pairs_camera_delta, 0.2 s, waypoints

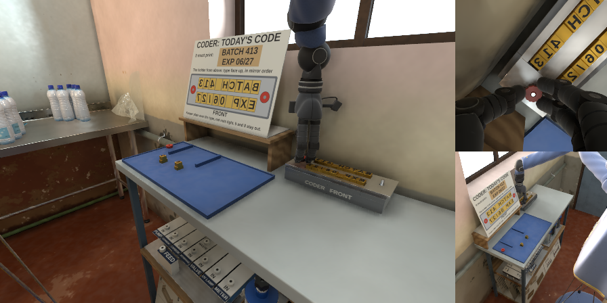R 218 7 663, 1 93 37, -13 37 -92, 14, tips 0 -19 176, 15 17 177, -15 18 177. Base. Camera 320, -2 -93 -36

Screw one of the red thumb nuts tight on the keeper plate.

position x=+0 y=+2 z=-1 rotation rx=+0.3 ry=+17.7 rz=+7.0 grip=-14 thumb thumb_x=+0 thumb_y=+13 thumb_z=-5 index index_x=+0 index_y=-8 index_z=-3 middle middle_x=+0 middle_y=-10 middle_z=-3
